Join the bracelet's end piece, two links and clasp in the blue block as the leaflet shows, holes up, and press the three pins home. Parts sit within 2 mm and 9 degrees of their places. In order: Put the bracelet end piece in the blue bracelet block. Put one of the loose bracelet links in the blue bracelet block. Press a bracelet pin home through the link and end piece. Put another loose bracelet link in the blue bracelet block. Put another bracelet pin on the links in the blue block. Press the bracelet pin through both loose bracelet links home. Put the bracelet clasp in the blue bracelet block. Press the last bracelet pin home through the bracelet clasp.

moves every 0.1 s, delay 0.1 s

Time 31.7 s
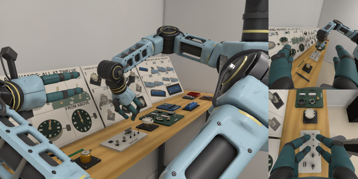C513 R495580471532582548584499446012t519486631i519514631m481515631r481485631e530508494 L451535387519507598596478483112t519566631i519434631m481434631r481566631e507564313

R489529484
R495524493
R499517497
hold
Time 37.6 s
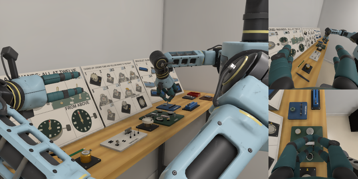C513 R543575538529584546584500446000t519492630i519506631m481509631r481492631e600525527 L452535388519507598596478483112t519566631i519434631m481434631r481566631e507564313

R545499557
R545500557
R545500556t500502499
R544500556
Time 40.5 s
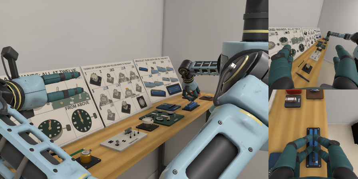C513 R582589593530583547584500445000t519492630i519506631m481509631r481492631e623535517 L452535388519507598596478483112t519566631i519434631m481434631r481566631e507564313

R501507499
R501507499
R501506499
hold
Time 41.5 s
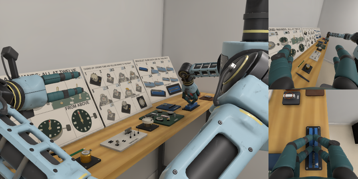C513 R583593594530583547584500446000t519492630i519507630m481509631r481491631e622535517 L452535388519507598596478483112t519566631i519434631m481434631r481566631e507564313

Ri500508501m500505501
Rm500504500
hold
Ri500501500m500501500
hold
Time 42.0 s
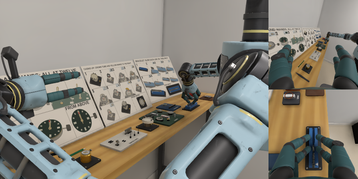C513 R583593594530583547584500446013t519485631i519514631m481514631r481486631e622535517 L452535388519507598596478483112t519566631i519434631m481434631r481566631e507564313

R504500502e499503500
R508500506e499504500
R513500506
R517500503
R514499498
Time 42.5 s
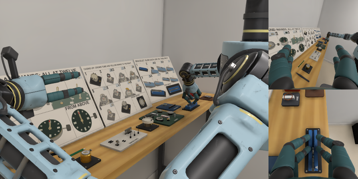C513 R585593596530583547584500446013t519485631i519514631m481515631r481486631e623536516 L452535388519507598596478483112t519566631i519434631m481434631r481566631e507564313

R507499494
R500499493
R497499493
R497499493
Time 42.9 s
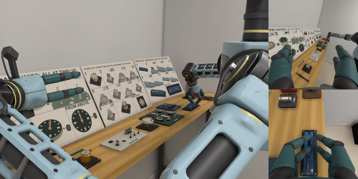C513 R587593594530583547584500446013t519485631i519514631m481515631r481486631e625537515 L452535388519507598596478483112t519566631i519434631m481434631r481566631e507564313

R497499493
hold
hold
hold
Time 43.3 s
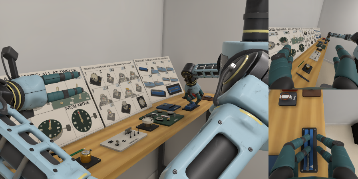C513 R587593592530583547584500446013t519485631i519514631m481515631r481486631e625537515 L452535388519507598596478483112t519566631i519434631m481434631r481566631e507564313

hold
hold
Rr500500501
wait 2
R502495501
R503489502
R502477501
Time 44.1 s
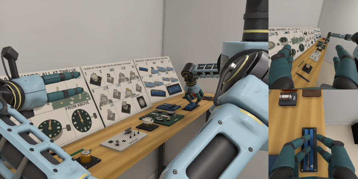C513 R587592593530583547584500446013t519485631i519514631m481515631r481486632e625537515 L452535388519507598596478483112t519566631i519434631m481434631r481566631e507564313

R498467496e501501499
R487461483499500501500
R476462469498500501500r500500499
R466470456497500502500
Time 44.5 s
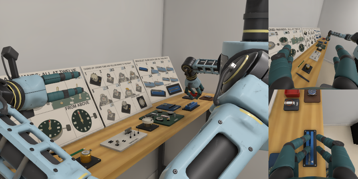C513 R585582590529584546584501446013t519485631i519515631m481515631r481486632e626536514 L452535388519507598596478483112t519566631i519434631m481434631r481566631e507564313

R461480449496500502500e495499504
R459489446496501502500e492500506
R458495445496501502500e488497509
R458498445495501502500e485490512
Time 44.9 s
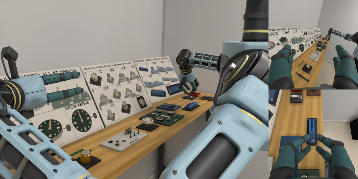C513 R572575573528586544584501446013t519485631i519515631m481515631r481486631e624536516 L452535388519507598596478483112t519566631i519434631m481434631r481566631e507564313

R457500444495500502500
R457500444495500503500
R457500444495500503500
R458501444495500503500
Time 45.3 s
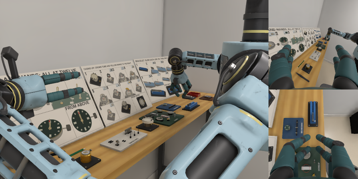C513 R557575554525588540584501446013t519485631i519515631m481515631r481486631e617532520 L452535388519507598596478483112t519566631i519434631m481434631r481566631e507564313

R458501444495500503500
R457501444495500503500
R457500444495500503500
R457500444495500503500
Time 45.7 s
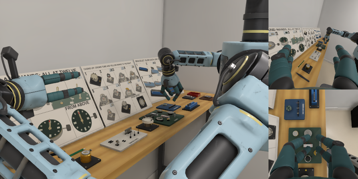C513 R542575535522591536584501446013t519485631i519515631m481515631r481486631e604526526 L452535388519507598596478483112t519566631i519434631m481434631r481566631e507564313

R458500444495500503500e446479508
R458500444495500503500e444476505
R458500444495500503500e441474500
R458500444495501503500
